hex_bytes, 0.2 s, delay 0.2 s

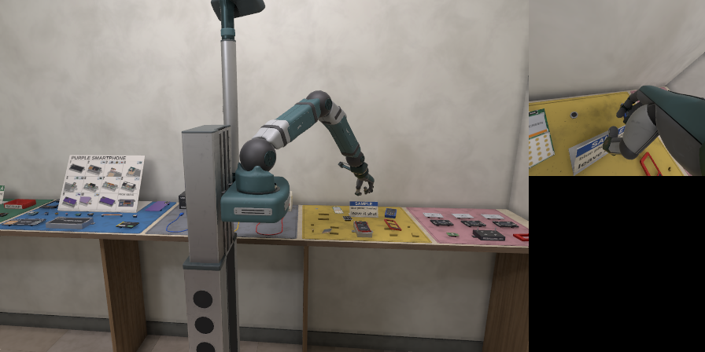R 460 459 1588, -9 98 17, 86 -1 51, 12, tips 17 28 106, 17 66 108, 6 43 74. Base. Camera 1405, 0 22 98, 100 1 0

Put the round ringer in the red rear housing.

8A887892F8117AA761E11800800800800800800800800800800800800
